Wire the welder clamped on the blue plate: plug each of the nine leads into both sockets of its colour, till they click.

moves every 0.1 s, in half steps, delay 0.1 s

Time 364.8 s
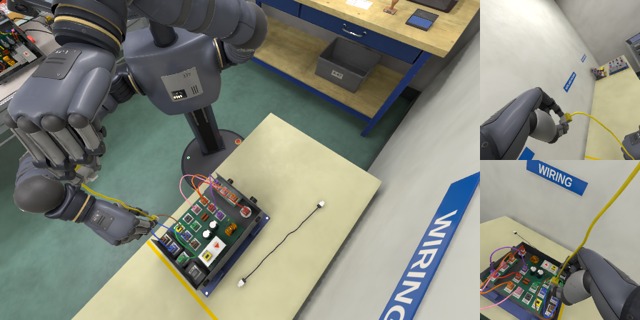C564 R432637276522596519579493440011t515528624i515565625m506544575r490540566l479539560e344634317 L449557274490587451517550585004t515467624i516441625m507455563r490457556l478458551e499577366

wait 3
R501500502t500505500i500496500
R502502503500500503500
Rt500505500i500496500
R502502503501500502500t500505500i500496500
R501502502501500502500t500504500i500496500
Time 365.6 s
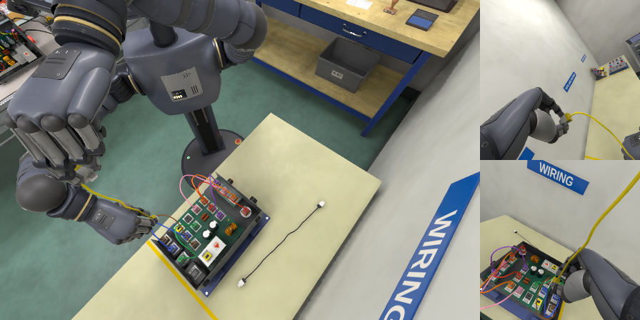C564 R432638276521596519580494440004t515534624i516561625m506544575r490540566l479539560e344634317 L449557274490587451517550585004t515467624i516441625m507455563r490457556l478458551e499577366

Rt500504500i501495500
Rt500505500i501495500
Ri501495500
R501500502t500505500i500495500
Rt500506499i501494499
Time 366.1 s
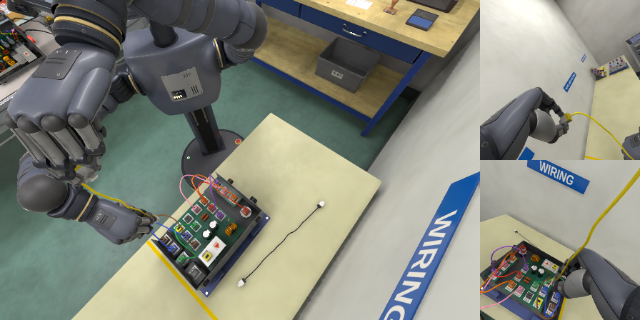C564 R432638276520596519580495440000t515539625i516555626m506544575r490540566l479539560e345634317 L449557274490587451517550585004t515467624i516441625m507455563r490457556l478458551e499577366

Rt500508499i501493498
Rt500507499i501497499 L503502500t500489497i502511496
R500506500t500507498i501492498m500500499r500500499 L510512503
R500514500501500502500t501511496i502487496m500500497r500500497l500500498 L516524506498502501500
R501524502502502503500t501514494i502484494 L527542507497502502500
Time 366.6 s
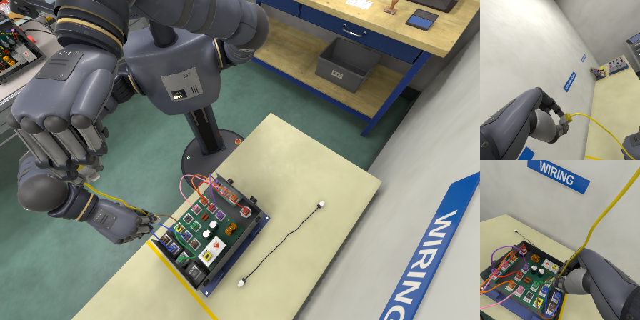C564 R432639276520596519580495440000t515540626i516554626m506544574r490540566l479539559e344635317 L450559275490587451517550585005t514468624i516442625m507455563r490457556l478458551e504579366

R504532502502502503500m500500497r500500497l501500497 L537560510497502502500
R503536500502502503500m500500497r500500497 L543570511497504502500
R501538502502502503500m500500497r500500497l501500498 L544574513496506501500e590542512
R500540503502502503500m500500497r500500497l500500498 L543574516496506501500e584542518
R500540503502502503500m500500497r500500497l500500498 L543574516497504502500
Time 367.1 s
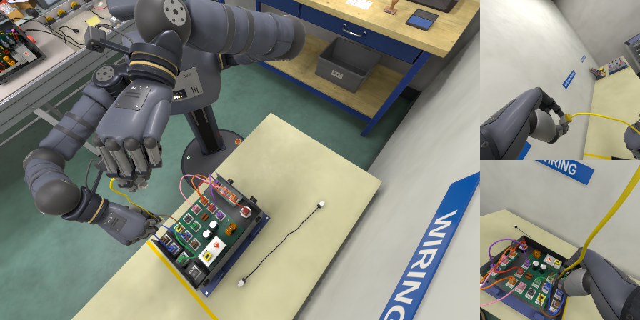C564 R432648277518596521579499438000t516540625i516552626m506544569r490540561l479539555e343639318 L460576277487584447519554582005t514468624i516442625m507455562r490457556l478458551e528589368

R500540503502502503500m500500497l500500498 L543576516497504502500
R501540502502502503500m500500497r500501498l500501498 L544576513497506502500
R501540502502504503500m500500497l500501498 L544576513497506502500
R501540502504504505500r499501498 L544574513497504502500e558550530
R501540502m500501498r499501499l500501499 L543574516496504501500t502488497e553548533
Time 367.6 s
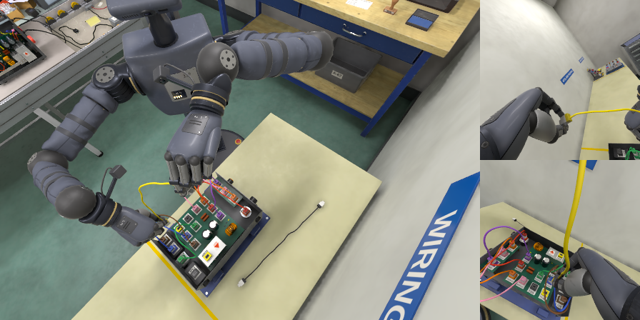C564 R432659277515596523577503436000t516540625i516552626m506544564r490541558l479540552e342643319 L472597281483582445521558579005t514468624i516442625m507455562r490457556l478458551e546604374

R501540502502502503500 L543574516494504502500e550550535
R500540503504502502500r500502499l500501499 L544576513497504502500
R501540502504502502500 L543574511497504502500
R500540500502502503500e497504502 L537564510497504502500
R500538500502502503500e497504502 L530552511498504501500
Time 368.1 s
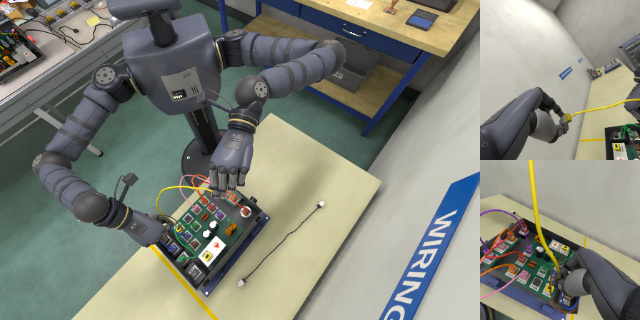C564 R433670278513596526575507435000t516540625i516552626m506545563r490543556l478542551e342646320 L484617285479579442523562575004t515467624i516442625m507455562r490457556l478458551e558618383

R498534501 L520534508
R497530500 L511518505498502501500
R496520498
R498512497 L500502500500500500500
R499506498
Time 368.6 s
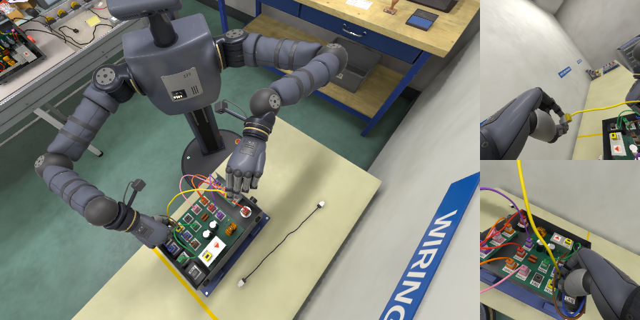C564 R432678278512596527575509434000t516540625i516552626m506545563r490543556l478542551e341648320 L488623286478578441524563574004t515467624i516442625m507455562r490457556l478458551e561622386

hold
hold
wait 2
R500502500500496500500
R500504500500492500500
R502506499502486499500
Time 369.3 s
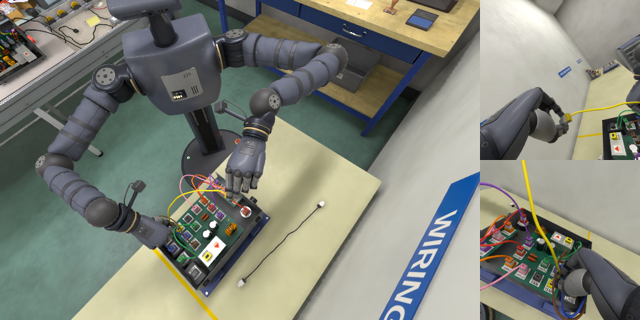C564 R432679277511596527577509437000t516540625i516552626m506545563r490543556l478542551e341649320 L488623286478578441524563574004t515467624i516442625m507455562r490457556l478458551e561622386

R502508499503482498500 Lt503489497
R502510499503484498500
R500512500503490498500
R500512500502494499500
R499514498
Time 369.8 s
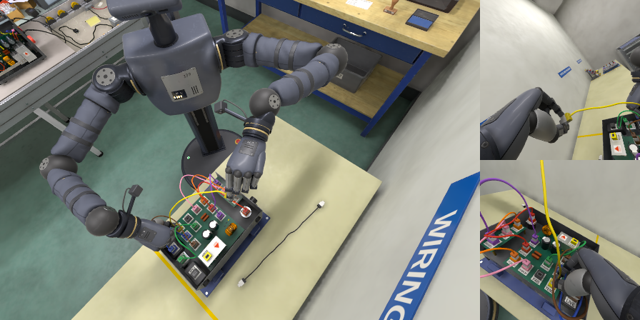C564 R432682277510595530584508446000t516540625i516552626m506545563r490543556l478542551e343651320 L488623286478578441524563574005t516468625i516442625m507455562r490457556l478458551e561622386

R498518501
R497524502
R496530501
R493538500
R493540500 Lt500488496
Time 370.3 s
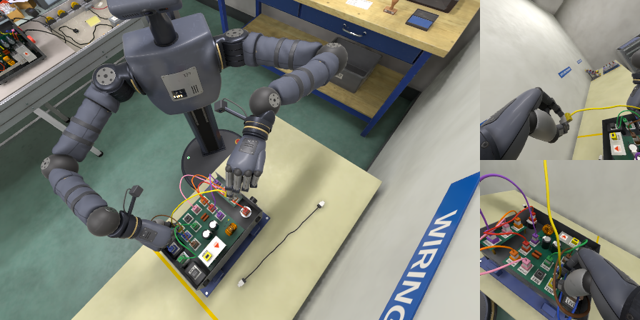C564 R432684277511595529584507446000t516540625i516552626m506545563r490543556l478542551e343652320 L488623287478578441524563574005t516468625i516442625m507455562r490457556l478458551e561622386

R494536499
R493534500
R496530501
R496520501
R496508501
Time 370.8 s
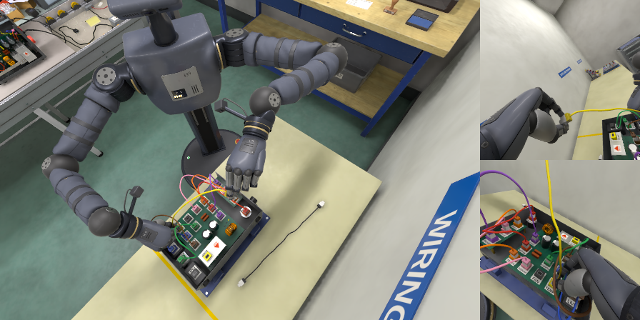C564 R432684277511595529584507446000t516540625i517552625m506545563r490543556l478542551e343652320 L488623286478578441524563574004t515467624i516442625m507455562r490457556l478458551e561622386

R497502500
R498498501
R498496501
Rt500513496i502488496
Rt500514495i502487495
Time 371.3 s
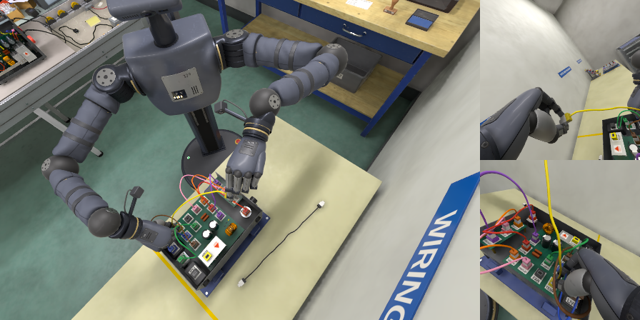C564 R432684277510595530584509446000t516540625i516552626m506545563r490543556l478542551e343652320 L488623286478578441524563574004t515467624i516442625m507455562r490457556l478458551e561622386

Rt500511497i502491497
Rt500509498i501493498m500499501r500500501l500500501
Rt500506498i501495499m500499502r500500502 L497500500
Rt499497499i499504500m500499505r500500503l501498502 L495504496504502502500
Rt500486499i499515500m500500506r500499503l501498504 L489508491510504507500
Rt499482499i498521500m500500506r500499505l501498507 L479512485515506511500
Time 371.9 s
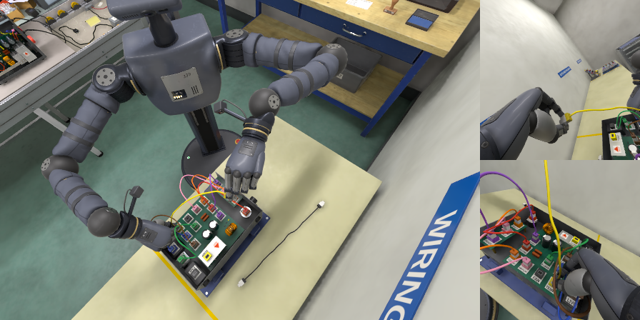C564 R432683277510595530584509446000t515538625i516554626m506544566r490543559l478540552e343652320 L487624285476579443524561576004t515467624i516442625m507455562r490457556l478458551e560621385

R498496497i499518498m500500506l500499507 L473518480521508515500
R496488495t500492500i500509499m500500502l500500505 L470522475524510517500
R497476492m500500502r500500502l500500503 L469524473527512520500
R495462489i500501500m500500502 L466526473527512520500
R493448487496500498500r500500502l501500500 L466524473527510520500e471508459
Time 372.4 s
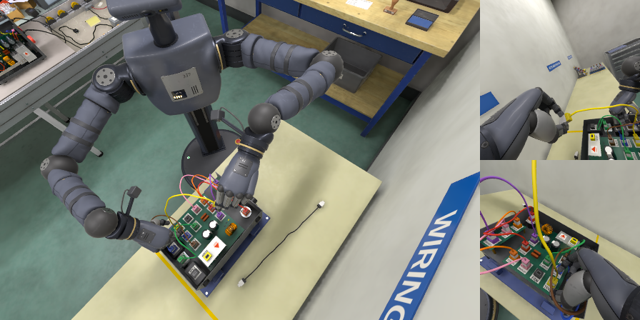C564 R431679276510595530584509446023t515520625i516573625m506544573r490542564l478539561e344650319 L478630280459584464522547585004t515467624i516442625m507455562r490457556l478458551e554622375

R495436486492498496500i499500500r500499501 L466524473527510520500e468510459
R499426486488496494500r500499501l500500499 L466524473527512520500
R504418485483496493500i500499500r500499501e499466496 L466526473527512520500
R508418484479496491500 L466526473527512520500
R512424479477496489500 L464526474527510520500
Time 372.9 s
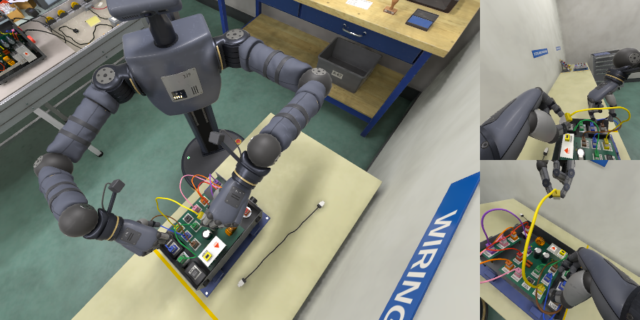C564 R431660271514597519585498448023t515520625i515573625m506544574r490540566l478539560e344642318 L468636273441580492525528593004t515467624i516442625m507455562r490457556l478458551e543628363

R518434470476494488500 L464526474527510520500
R522448459473494487500 L465528471527512520500
R526460454473494487500 L465530471527512520500
R527466451473494487500 L463530472528510519500
R523472456476494488500 L465526476526510518500
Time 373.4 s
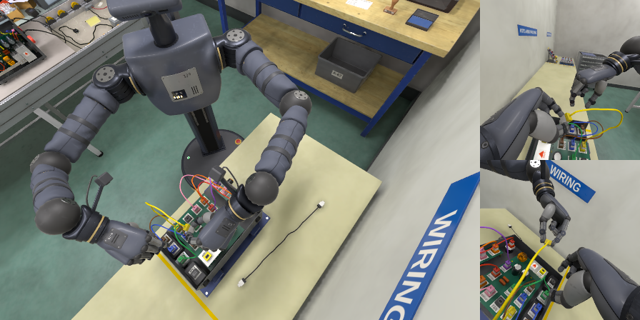C564 R437645261525597498587477456023t515520625i515573625m506544574r490540566l478539560e350640315 L457644267427566518532509594004t515467624i516442625m507455562r490457556l478458551e527635352

R518480467480496490500 L469522478523510518500
R512488479488498494500 L476518483519508513500
R507494490495498496500 L483514490513504508500
R503496498 L491508494506502505500
L499502498
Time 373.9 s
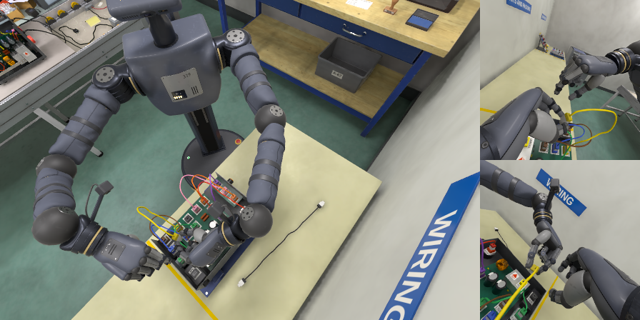C564 R441641253531594487586466462023t515520625i515573625m506544574r490540566l478539560e353640314 L450648263422552535539496592004t515467624i516441625m507455562r490457556l478458551e512637346

hold
hold
hold
R501502512499502498500t500506500i500495500
R506502525499502496500
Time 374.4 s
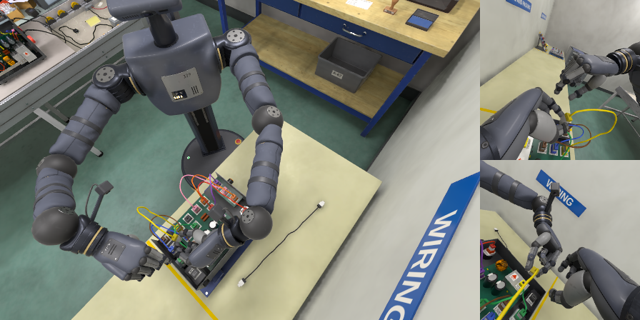C564 R441641253531594486586466462023t515520625i515573625m506544574r490540566l478539560e352641314 L450648263422551535539496592004t515467624i516441625m507455562r490457556l478458551e511637346

R512504541501502494500t500506500i500495500
R516506550501502494500t500505500i500495500e472506513
R516508543501500494500t500505500i500495500
R511506529500500497500t500505500i500495500
R508504514t500505500i500495500
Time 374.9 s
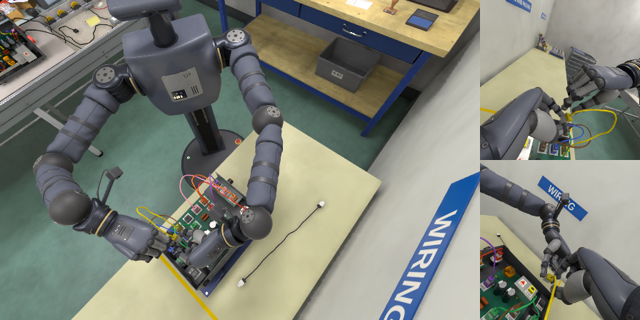C564 R445642264536592486584462461009t515530625i515564625m506544574r490540566l478539560e347643317 L450648263422551535539497592004t515467624i516441625m507455562r490457556l478458551e511637346

Rt499505500i500495500
Rt500505500i501495500
Rt500505500i501495500
Rt500506500i501495500
Rt500506500i500499500
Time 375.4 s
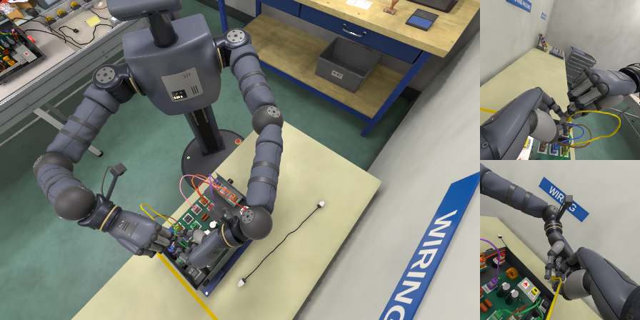C564 R445643265536592486584462461000t515537625i516558626m506544574r490540566l478539560e347643317 L450648263422551535539496592004t515467624i516441625m507455562r490457556l478458551e512637346

R501500502t500504499i500496499
Rt500508497i501490497m500500499r500500499l500501499
Rt501509496i502488496m500500497r500500497l501500497
Rt501510496i502489496l501500497
Rt501512496i502488496m500500497r500500497l501501497 Lt502491498i501508498
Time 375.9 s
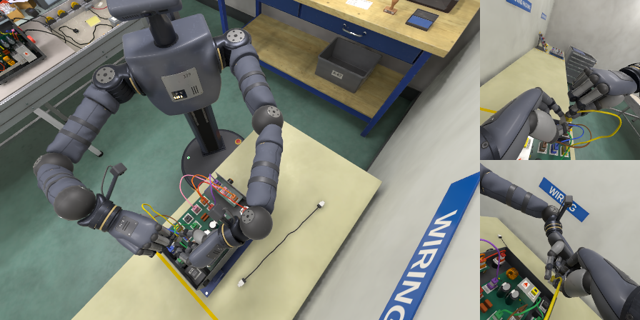C564 R446643265536592486584462461000t515540624i516555625m506544572r490540564l479539558e347643317 L450648263422551535539496592004t515467624i516441625m507455562r490457556l478458551e512637346

Rt501513496i502488496m500500497r500500497l501501497 Lt500497499i500503499
Rm500500497r500500497 Lt500501500i500499500
Rm500500497r500500497l500500498 Lt500502500i500498500
Rm500500497r500500497l500500498 Lt500503500i500497500
Ri502487495m500500497l500500498 Lt501504500i500496500
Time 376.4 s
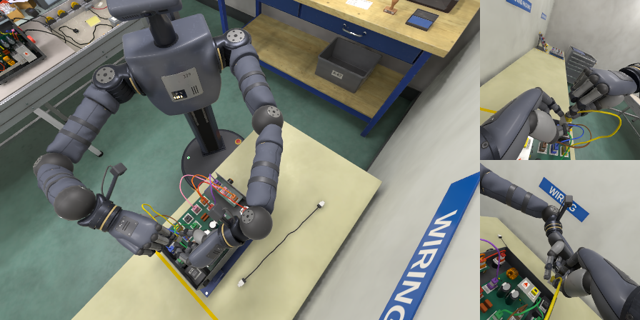C564 R446643265536592486584462461000t515540625i516554626m507544568r490540559l479540554e347643317 L450648263422551535539497592008t514470624i516439626m507455562r490457556l478458551e512637346

Rm500500497r500501498l500501498 Lt501511500i500488500m500501505r500502504l500502504
Rm500500497 Lt500514500i499483500m500501504l500501503
Rm500501498 Lm500502507r500502507l501502505
Rm500501498r499501499l500501499 Lt500506500m500501507r500500504l501500503
Lr500500504l500500503
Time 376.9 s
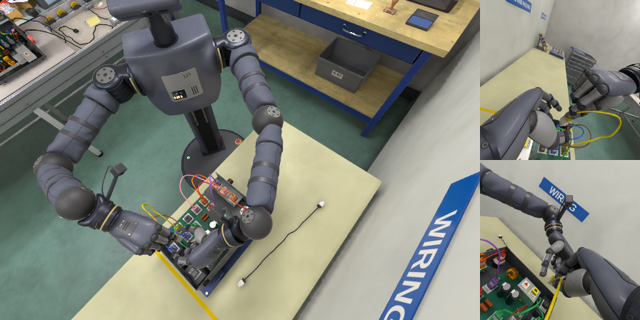C564 R446643265536592486584462461000t515540625i516554626m507545563r491541557l479541552e347643317 L450648263422551535539497592030t515484624i515422626m507457569r490459562l478460556e512637346

Rr499501499 Lm499499504l500500502
Rr500502499 Lr500500502
R498498501 L502498499m500500501r500500502l501500501
L506496498l501500501
R495500504 L513490498r500501501
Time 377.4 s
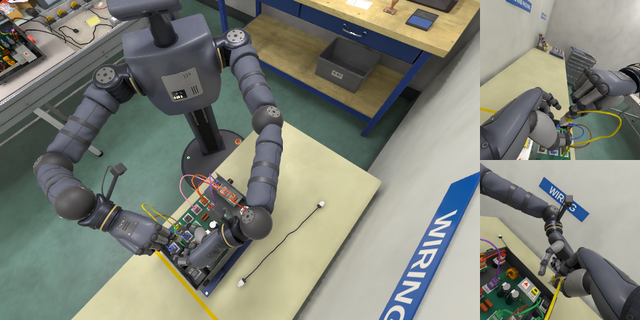C564 R445643265536592486584462461000t515540625i516554626m507545563r490543556l478542551e346643317 L451648263422551535539496592032t515486624i515421625m506456574r490459565l478460558e511637345

R492500503 L523486498499500498500l500501501
R492500503 L534478503498502497500
R492502503 L541474510496502495500
R500506500 L549476517496504491500
R509508496502502503500 L550482521492506486500e538478515
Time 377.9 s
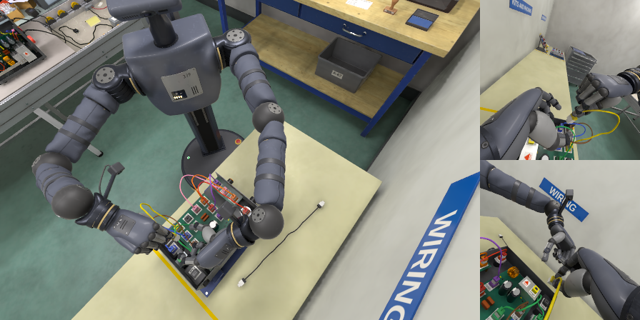C564 R444643266536592486584462461000t515540625i516554626m507545563r490543556l478542551e345643317 L459643264424554535540497592032t515486624i515421625m506457574r490460566l478461560e515633347

R522510486505506506500 L547490518486508481500
R534510478504508509500 L545502514482508476500
R542512472505508511500 L541510512482510471500
R547512469505510511500 L540516511481512470500
R545516473505510511500 L539516509481512470500
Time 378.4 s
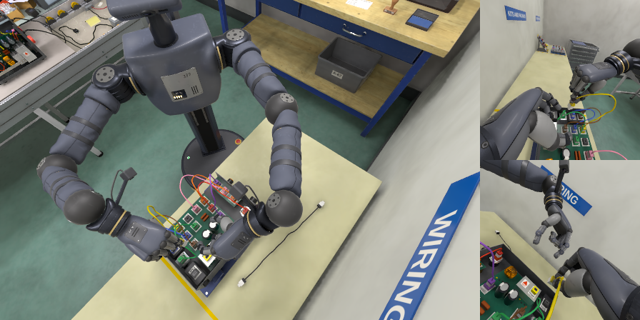C564 R451646260528595489584470454000t515540625i516554626m507545563r490543556l478542551e357640312 L472644268440574531547501589032t515486624i515421625m506457574r490460566l478461560e523628350

R538518475505510511500 L539516509481510470500
R529524482507510513500 L538516512478510469500
R521530488507512513500 L538516512478512469500
R513536493507512513500 L538516512481512470500
R506540495506512515500 L537518510481512470500e532488524
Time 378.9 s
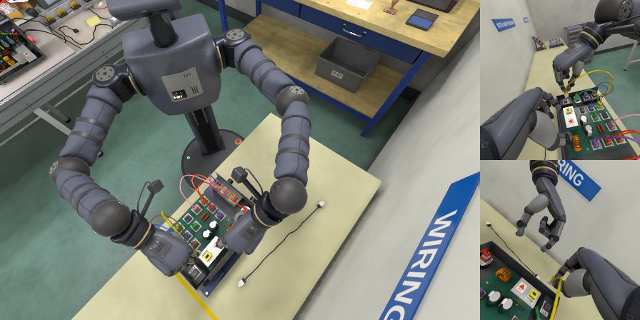C564 R459653255516598493581483444000t515540625i516554626m507545563r490543556l478542551e368638310 L484649270467593519556503583032t515486624i515421625m506457574r490460566l478461560e531626355

R505540496508512514500 L537518510481512470500
R506540498508512514500 L538518512481510470500
R506540498507510513500 L533516511481508474500
R504540499505508511500 L529512509485508479500
R502536499503506508500 L519510506491506484500
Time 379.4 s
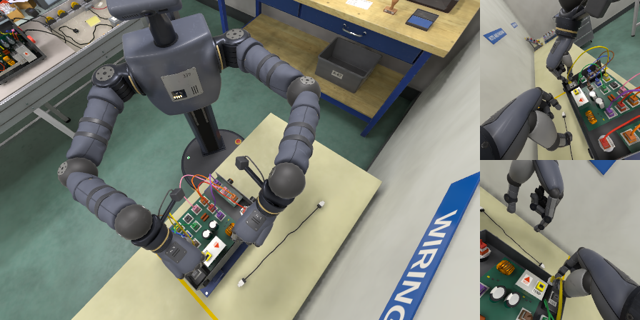C564 R460664255503600499576497435000t515540625i516554626m507545563r490543556l478542551e374639309 L494654272494600503564501577032t515486624i515421625m506457574r490460566l478461560e540625361

R500532500 L508506504496504491500
R499524498
R500514500500500500500
hold
hold
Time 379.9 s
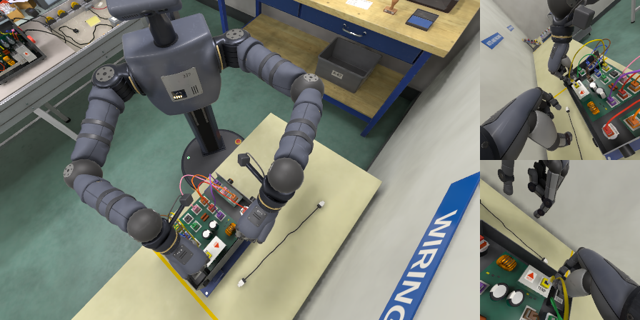C564 R460671254500600500575500434000t515540625i516554626m507545563r490543556l478542551e374641309 L496655273500600500566500575032t515486624i515421625m506457574r490460566l478461560e540625361

hold
L500500500
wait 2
R498504501499500498500 L504502502500496500500
R498508501499498496500 L511508505498492501500
R497512500499498496500 L523516511497488500500
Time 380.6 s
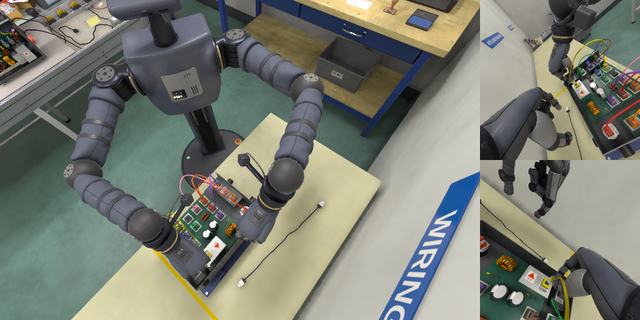C564 R460671254501600499575499434000t515540625i516554626m507545563r490543556l478542551e374642309 L497656273500600500565500576032t515486624i515421625m506457574r490460566l478461560e542625362

R497514500498498497500 L533524515499482498500
R498516501e487502502 L544534520500474500500
R500518503e493502500 L551540523498468501500e544506544
R500524503 L555544525498464501500
R498532501 L556544523500464500500
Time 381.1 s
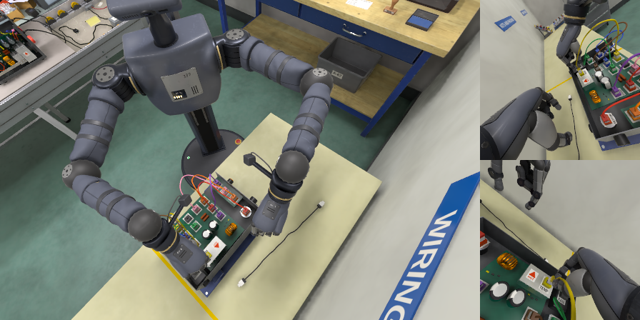C564 R460674255504600497576495435000t515540625i516554626m507545563r490543556l478542551e372643310 L508664278500600498546501589032t515486624i515421625m506457574r490460566l478461560e552627373

R496538501 L558548522500466500500
R493542497 L558546520499464498500
L557548521500464500500
R495530496504502502500 L557548521500464500500
R497520500 L557546521498464501500
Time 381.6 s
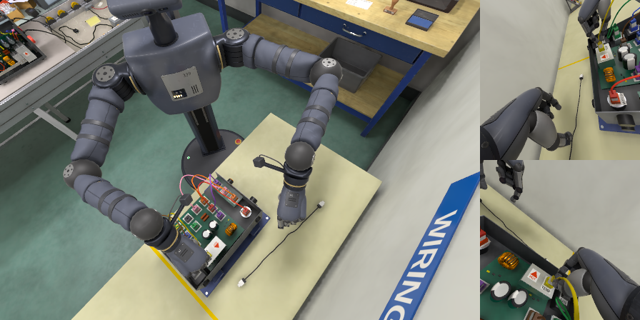C564 R460676255505600497576494435000t515540625i516554626m507545563r490543556l478542551e371645310 L524676285501600498513502599032t515486624i515421625m506457574r490460566l478461560e560631384

R499508498 L557546521497464500500e519506536
R499500498 L558546522499466498500e515508528
R499496498 L558542522500466500500e514514527
R500496500 L558544525500464500500
L557546528500464500500
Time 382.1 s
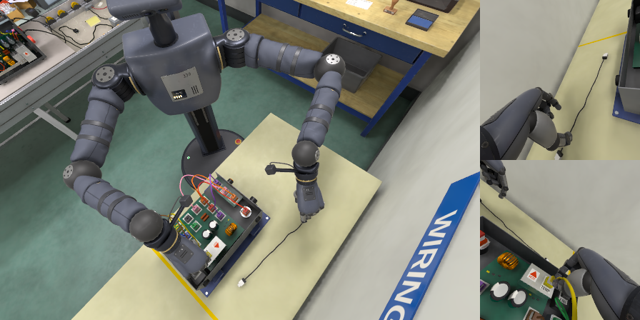C564 R460675254504600498576496435000t515540625i516554626m507545563r490543556l478542551e372644310 L540689291502600497480504598032t515486624i515421625m506457574r490460566l478461560e565635392

L555544525497464500500
L555544525497464500500
L555542525499466498500
L555540525499466498500
L545536522500470500500
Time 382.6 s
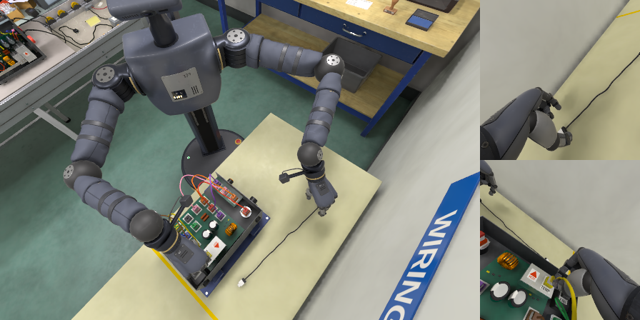C564 R460675254504600498575496435000t515540625i516554626m507545563r490543556l478542551e372644310 L555701298503600496449505586032t515486624i515421625m506457574r490460566l478461560e566640398

L534528517500478500500e502502506
L524518510500486500500
L515510507500490500500
L505506504
hold
